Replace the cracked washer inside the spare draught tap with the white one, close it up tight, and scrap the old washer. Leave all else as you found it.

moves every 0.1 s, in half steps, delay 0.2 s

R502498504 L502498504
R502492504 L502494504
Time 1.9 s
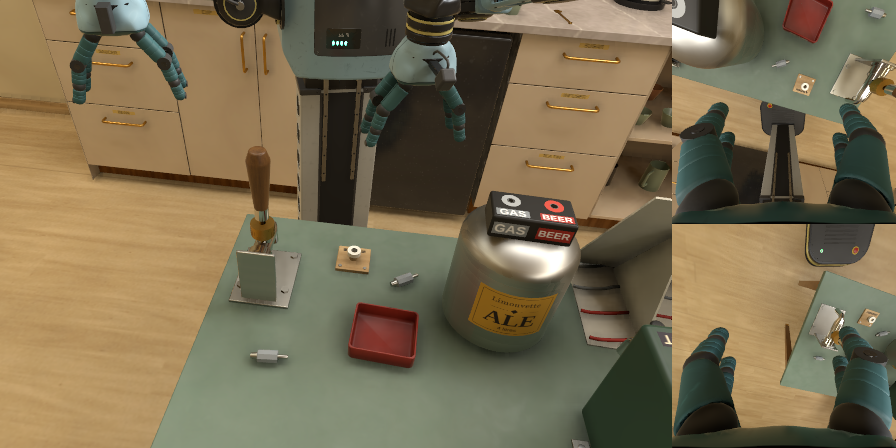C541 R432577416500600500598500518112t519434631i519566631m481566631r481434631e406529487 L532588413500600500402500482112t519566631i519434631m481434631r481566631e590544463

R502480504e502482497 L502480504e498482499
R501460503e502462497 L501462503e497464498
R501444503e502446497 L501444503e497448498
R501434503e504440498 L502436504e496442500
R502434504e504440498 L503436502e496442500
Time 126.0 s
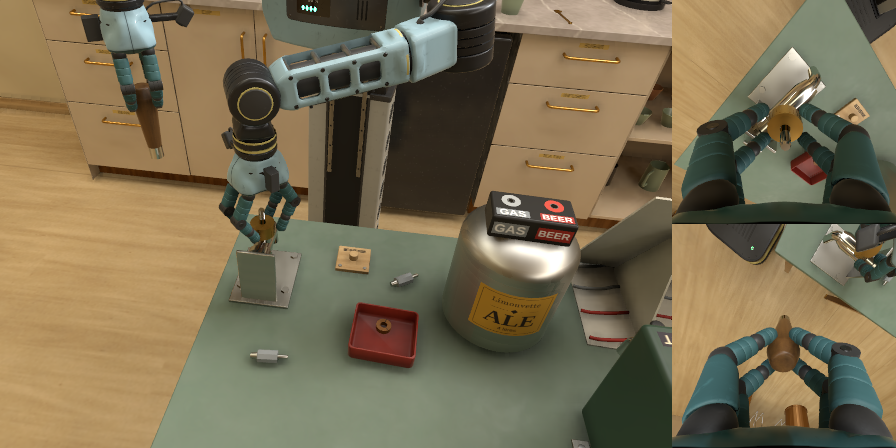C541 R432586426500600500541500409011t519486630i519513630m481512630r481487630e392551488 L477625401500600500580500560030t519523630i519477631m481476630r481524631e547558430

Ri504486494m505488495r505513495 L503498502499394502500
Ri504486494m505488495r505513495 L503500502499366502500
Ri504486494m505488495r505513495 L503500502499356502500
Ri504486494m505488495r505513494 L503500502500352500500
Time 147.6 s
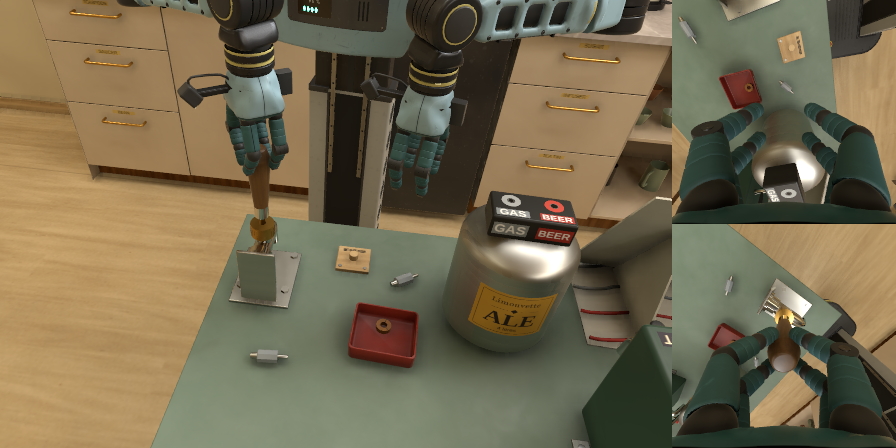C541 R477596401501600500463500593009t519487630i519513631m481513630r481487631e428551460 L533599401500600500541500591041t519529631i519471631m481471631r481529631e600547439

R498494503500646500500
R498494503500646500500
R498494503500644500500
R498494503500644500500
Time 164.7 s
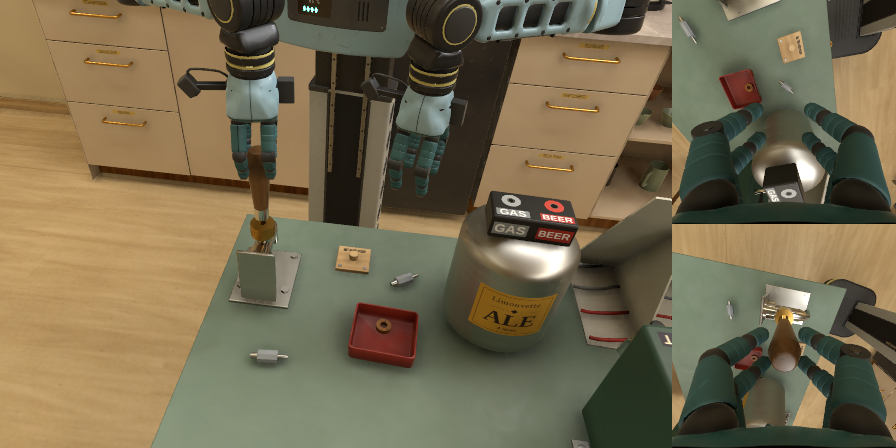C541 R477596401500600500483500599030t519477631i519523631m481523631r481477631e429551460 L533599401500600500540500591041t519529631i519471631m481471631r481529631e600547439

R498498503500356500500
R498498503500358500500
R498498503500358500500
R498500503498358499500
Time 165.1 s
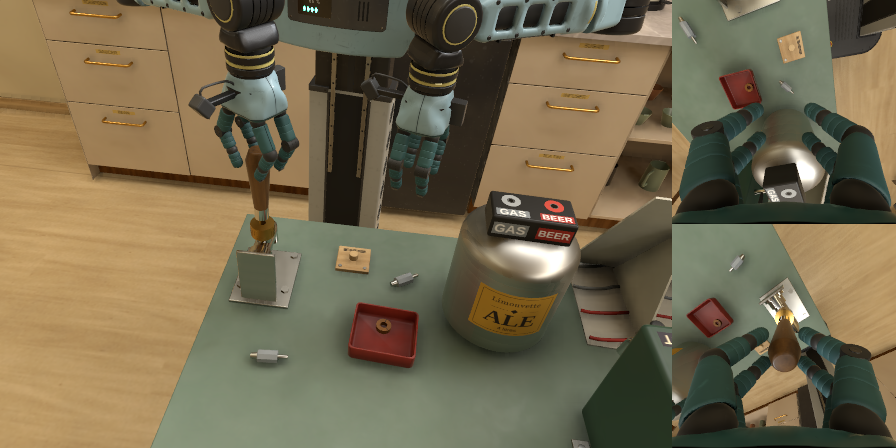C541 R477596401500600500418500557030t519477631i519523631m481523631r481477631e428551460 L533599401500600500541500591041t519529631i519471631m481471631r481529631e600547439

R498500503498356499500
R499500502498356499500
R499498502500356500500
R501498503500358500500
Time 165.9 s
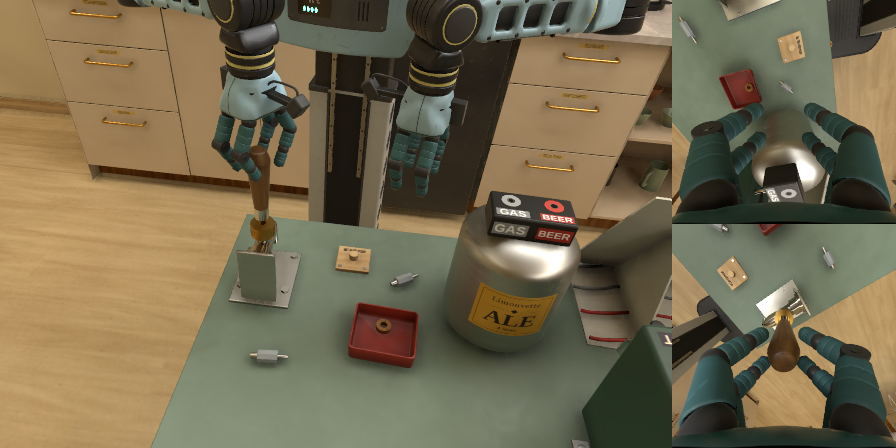C541 R477596401500600500445500416030t519477631i519523631m481523631r481477631e429551460 L533599401500600500540500591041t519529631i519471631m481471631r481529631e600547439

R498498503500440500500t500504500i500496500m500496500r500505500
R498498503t500504500i500496500m500496500r500505500
Rt500504500i500496500m500496500r500505500
Rt500504500i500496500m500496500r500505500
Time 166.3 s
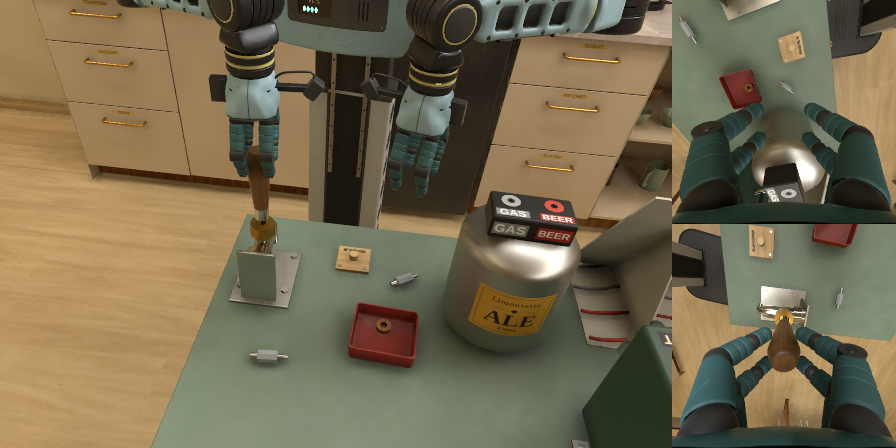C541 R477596401500600500503500400022t519481631i519519631m481519631r481481631e428551460 L533599401500600500540500591041t519529631i519471631m481471631r481529631e600547439

Rt500504500i500496500m500496500r500501500
Rt500499500i500501500m500499500
Rt500504498i500492497m500492497r500510496
R498500503500528500500t500508496i500486494m500486494r500516493
R498500503500572500500t500510496i500485494m500485493r500517493
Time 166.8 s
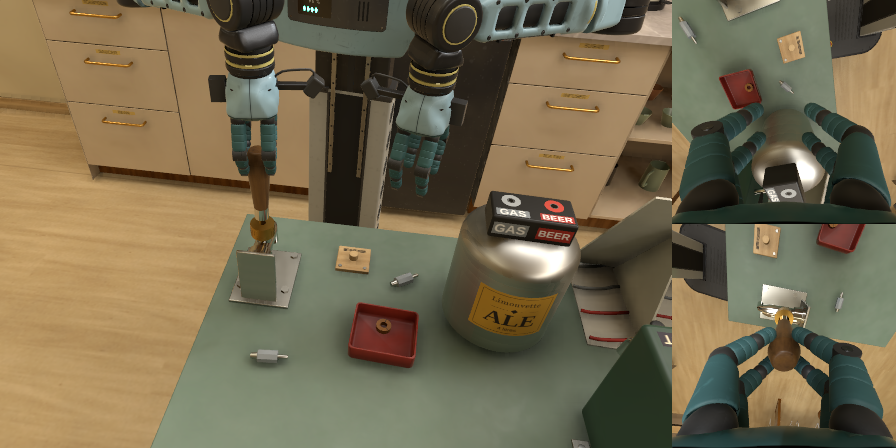C541 R477596401500600500507500400015t519484631i519516631m481516631r481484631e428551460 L533599401500600500540500591041t519529631i519471631m481471631r481529631e600547439

R498498503500610500500m500486494
R498498503500632500500t500509497i500485494m500485494r500517493
R498496503500642500500t499510496i500483492m500483492r500519491
R498496503500646500500t499511495i500481491m500481491r500520490
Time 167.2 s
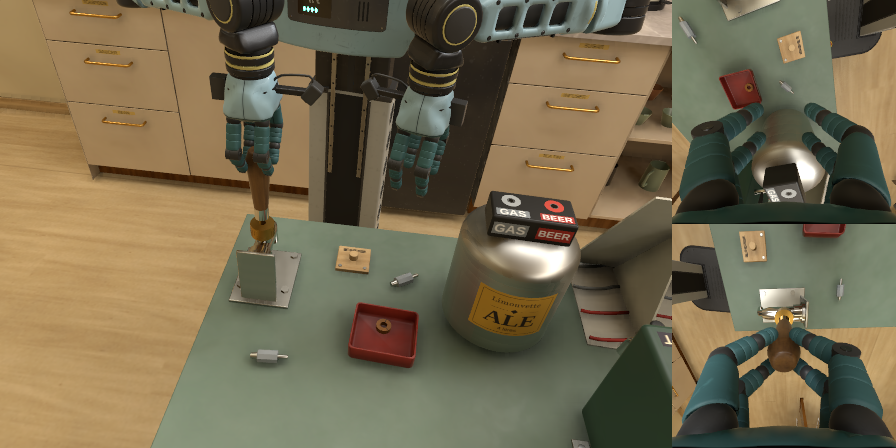C541 R477596401500600500477500403010t519487629i519513630m481513630r481487630e428551460 L533599401500600500541500591041t519529631i519471631m481471631r481529631e600547439

R498496503500646500500t499511496
R498496503500646500500
R498496503500646500500
R498496503500646500500
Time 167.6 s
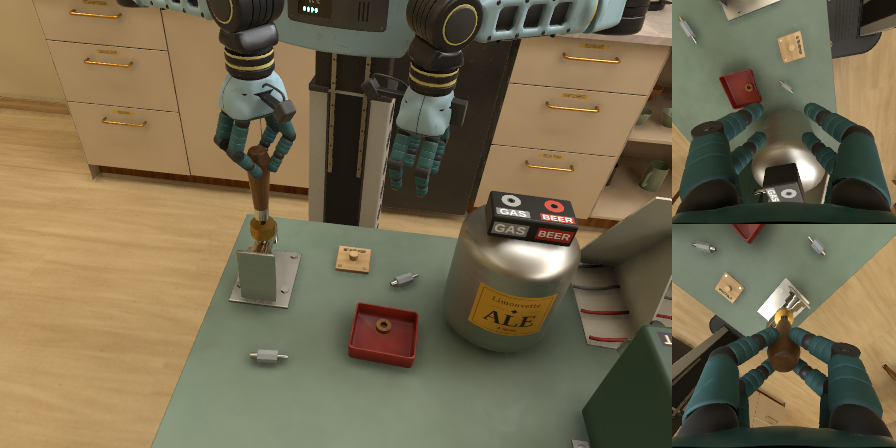C541 R477596401500600500414500448009t519487629i519513630m481513630r481487630e428551460 L533599401500600500540500591041t519529631i519471631m481471631r481529631e600547439

R498496503500646500500
R498496503500646500500
R498496503500646500500
R498496503500646500500
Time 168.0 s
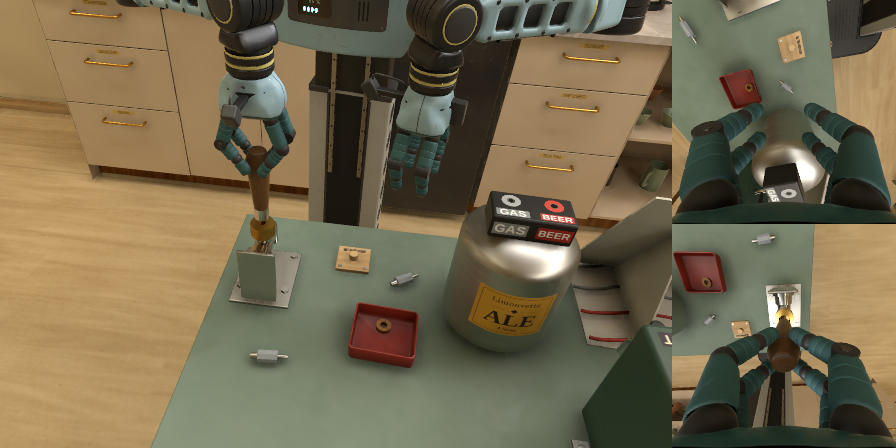C541 R477596401501600500404501526009t519488630i519513630m481513630r481487630e428551460 L534599401500600500540500591041t519529631i519471631m481471631r481529631e600547439

R498496503500646500500
R498496503500646500500
R498496503500646500500
R498496503501646498500
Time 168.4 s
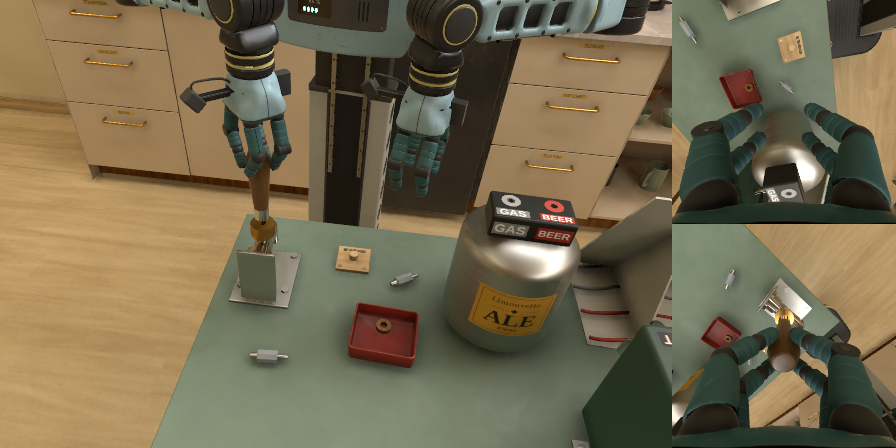C541 R477596401500600500453501588009t519488630i519513630m481513630r481487630e428551460 L534599401500600500540500591041t519529631i519471631m481471631r481529631e600547439

R498496503501646498500
R498496503501646498500
R498496503500638500500
R498496503500626500500
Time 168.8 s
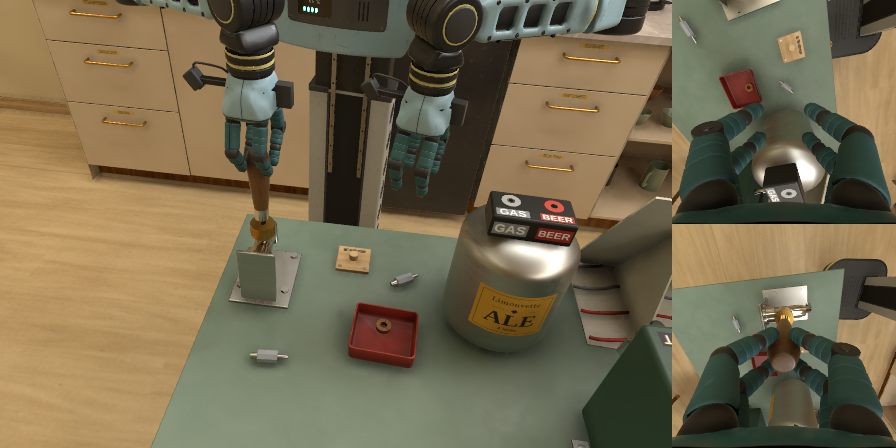C541 R477597401500600500532500595009t519488630i519513630m481513630r481487630e428551461 L533599401500600500540500591041t519529631i519471631m481471631r481529631e600547439

R498496503500608500500
R498496503501592498500t499508496i500485493m500485493r500517492
R498496503501578498500t499510496i500483492m500483492r500518491
R498496503500566500500i500482491m500481491r500519490
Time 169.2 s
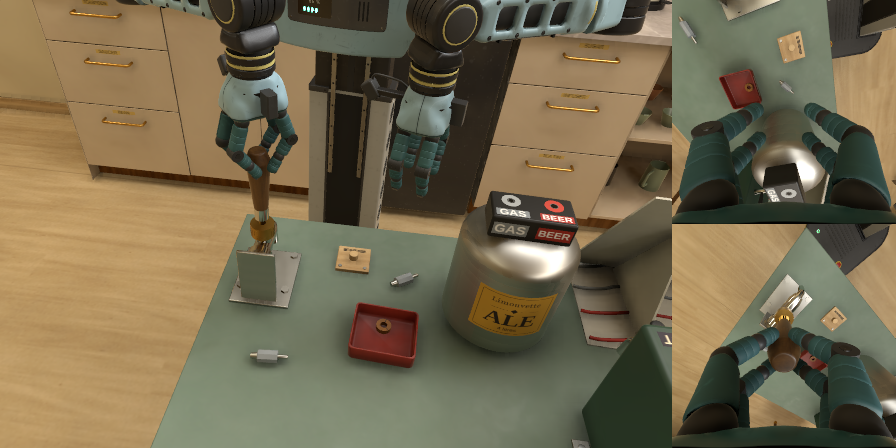C541 R477597401500600500586500551008t519488630i519512630m481513630r481488630e428550460 L533599401500600500541500591041t519529631i519471631m481471631r481529631e600547439

R498496503500548500500t500511495i500483492r500518491
hold
R498496503t500512495i500483492m500480491r500519491
hold
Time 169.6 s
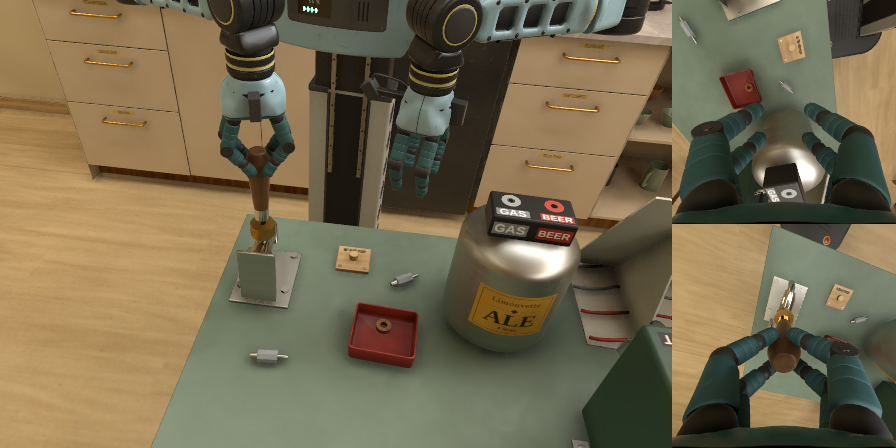C541 R477597401500600500599500516007t519487630i519510629m481513630r481490630e428550460 L533599401500600500540500591041t519529631i519471631m481471631r481529631e600547439

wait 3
R498496503500510500500
R498494503
hold
hold
Rt499507497i500488494m500486493r500513493
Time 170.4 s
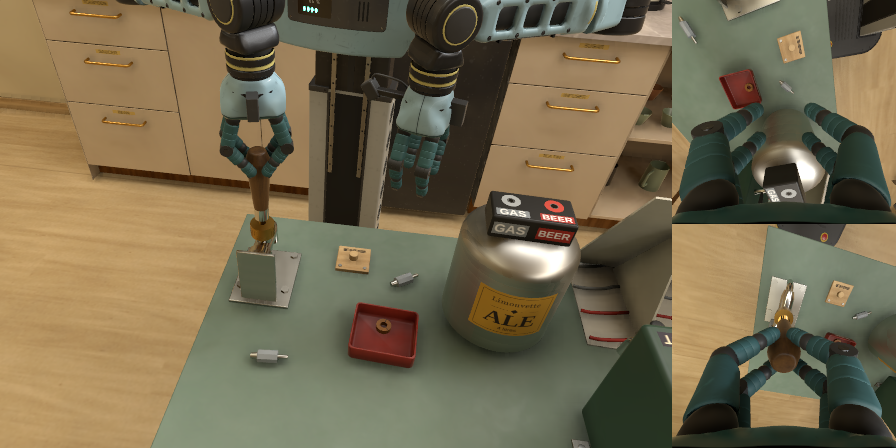C541 R477597401500600500599500513005t520489629i519510629m481512630r481490630e428550460 L533599401500600500540500591041t519529631i519471631m481471631r481529631e600547439

Rt500502499i500496498m500496498r500504498
Rt500499500i500501500m500501500r500499500
Rt500497500i500503500m500503500r500497500
Rt499495500i500504499m500506500r500493500
Rt499486501i500513500m500515501r500482501
Rt499484501i500515500m500512501r500480500
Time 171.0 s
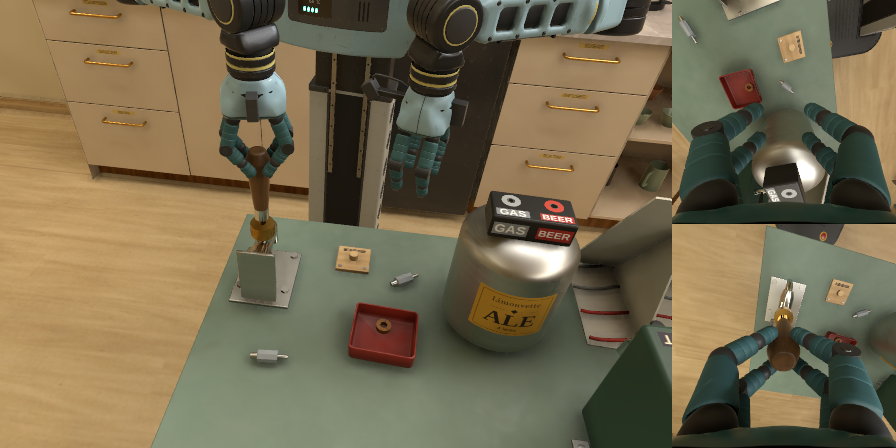C541 R477597401500600500599500510013t520486630i519515630m481514630r481489630e428550460 L534599401500600500540500591041t519529631i519471631m481471631r481529631e600547439

Rt499490501i500511501r500486500
Rt499498500i500504500r500496500
Rr500501500
R500494504t500493500i500508500m500510500r500494500
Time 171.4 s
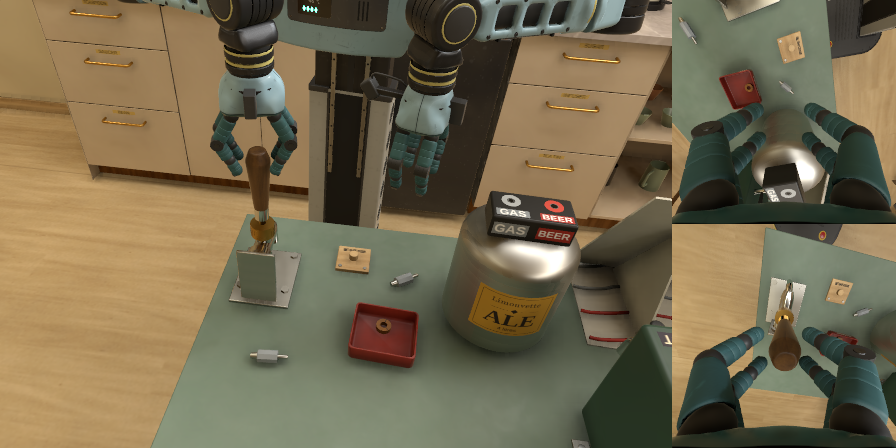C541 R477596402500600500600500509041t519471631i519528631m481526631r481471631e428550460 L533599401500600500541500591041t519529631i519471631m481471631r481529631e600547439

R500474504t500480500i500520500m500521500r500481500
R498452503t500470500i500530500m500531500r500470500 Lt500507500i500493500m500493500r500507500
R498432503t500476500i500525500m500525500 Lt500519500i500481500m500481500r500519500
R497420505 Lt500530500i500470500m500470500r500530500
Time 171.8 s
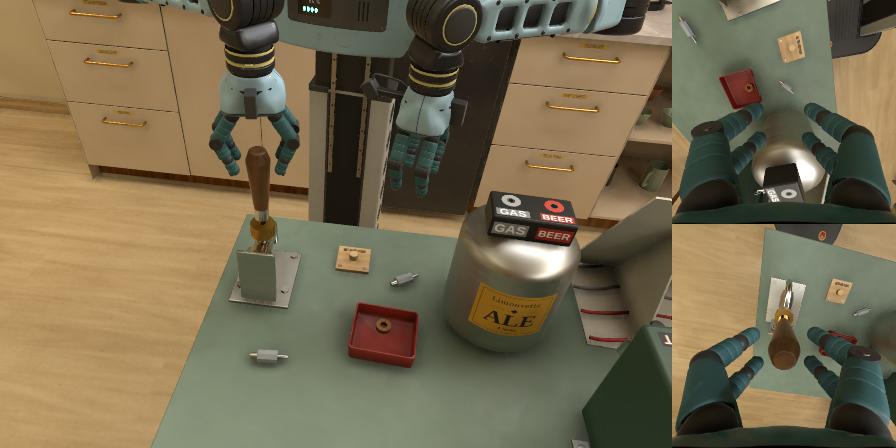C541 R477595401500600500600500509056t519463631i519536631m481535631r481465631e428550460 L533599401500600500541500591041t519529631i519471631m481471631r481529631e600547439

R489414510
R473420517 Lm500484499
R443442533e452470525
R413468550r500499500e419480537
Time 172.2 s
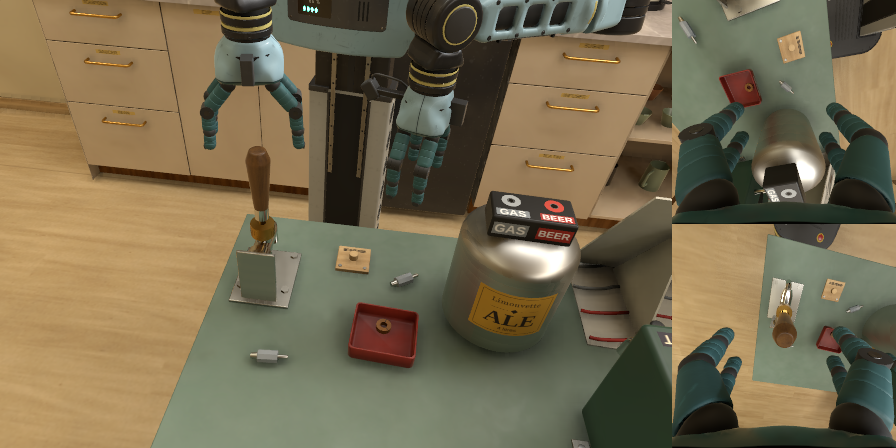C541 R477583402500600500600500509103t519440631i519560631m481559632r481441631e430544461 L534599401500600500540500591094t519556632i519446632m481446632r481554632e600547439

R390490562e397494550
R382500567e391500565
R388506565e403496567
R399506558
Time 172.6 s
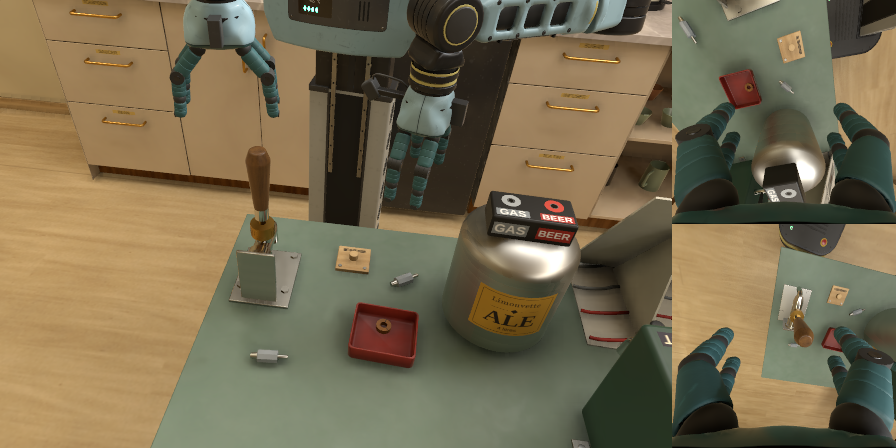C541 R465576408500600499600500509104t519439631i519560631m481560631r481440631e418540466 L534599401500600500541500591103t519560631i519441631m481440631r481560631e600547439

R419506549
R438504537
R462502524
hold
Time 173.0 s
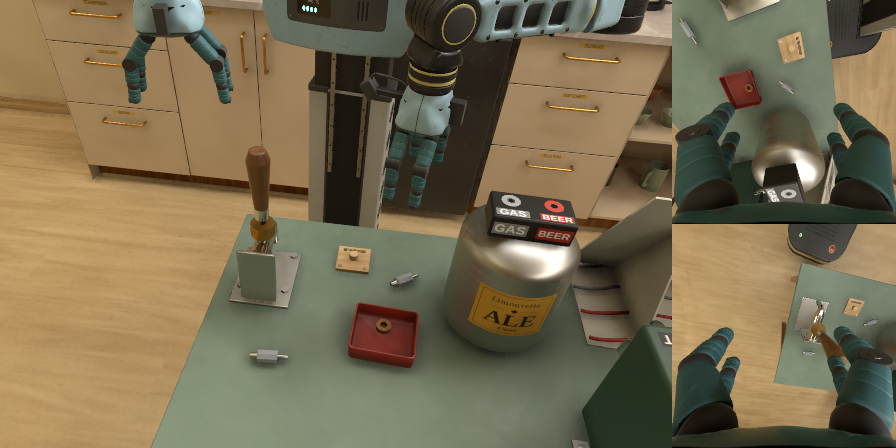C541 R449577417500600499600500509104t519439631i519560631m481560631r481439631e404540477 L533599401500600500540500591103t519560631i519440631m481440631r481560631e600547439

hold
hold
hold
hold
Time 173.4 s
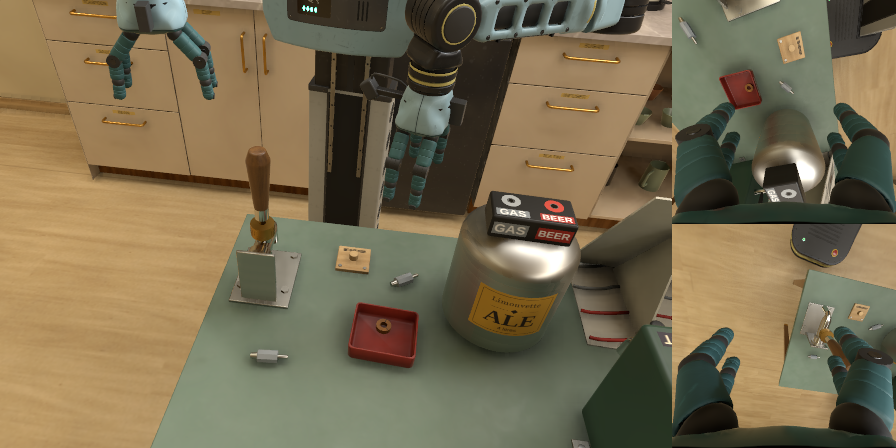C541 R444577419500600500600500509104t519439631i519560631m481560631r481439631e400541480 L533599401500600500540500591103t519560631i519440631m481440631r481560631e600547439

R501500503
R501502503
L502498504
hold
R501500503
hold
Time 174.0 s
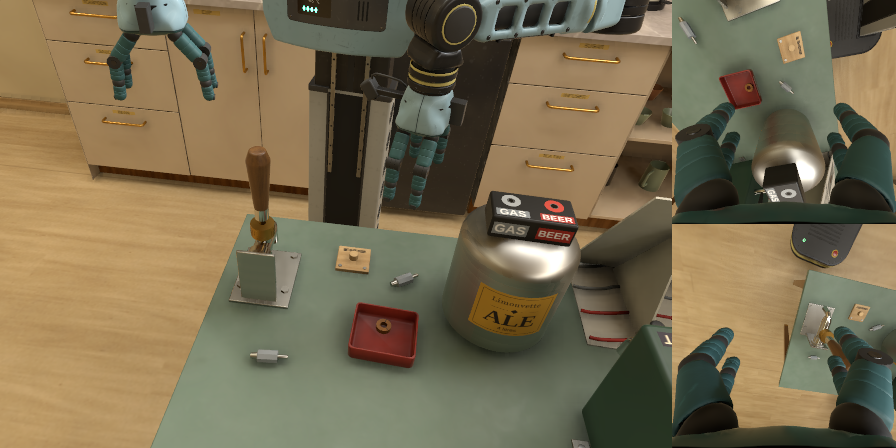C541 R444578419500600500600500509104t519439631i519560631m481560631r481439631e400541480 L533599401500600500540500591103t519560631i519440631m481440631r481560631e600547439

L499500502
hold
hold
hold
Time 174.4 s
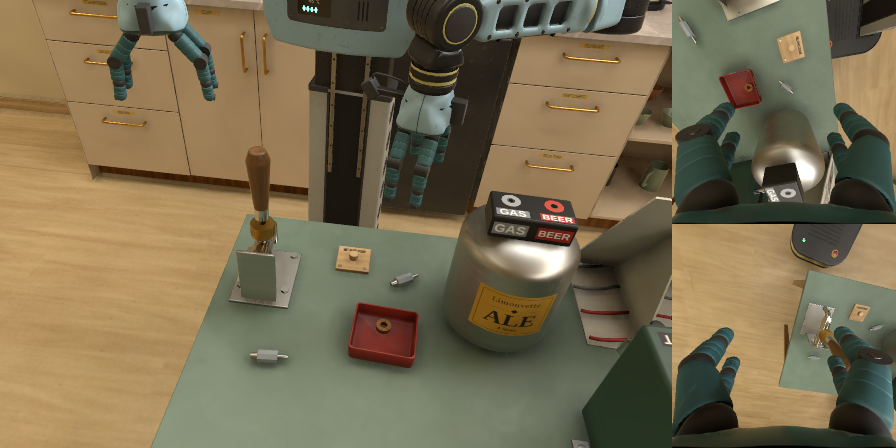C541 R444578419500600500600500509104t519439631i519560631m481560631r481439631e400541480 L534599401500600500540500591103t519560631i519440631m481440631r481560631e600547439

hold
L501498503
hold
hold
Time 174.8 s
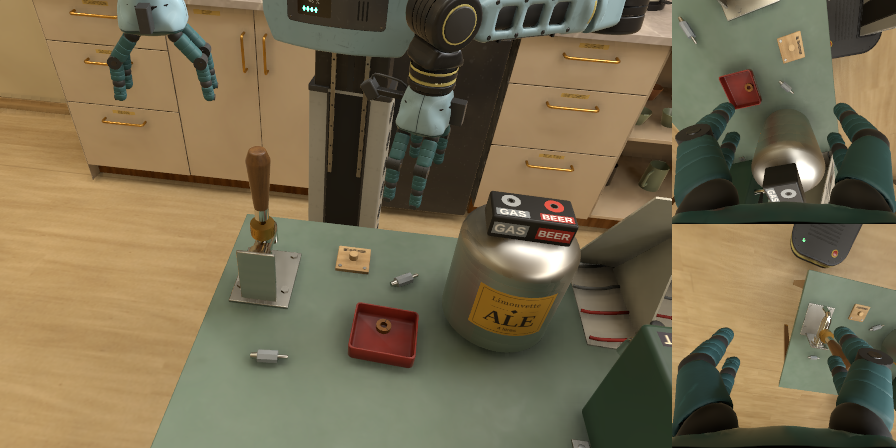C541 R444578419500600500600500509104t519439631i519560631m481560631r481439631e400541480 L533599401500600500540500591103t519560631i519440631m481440631r481560631e600547439

done
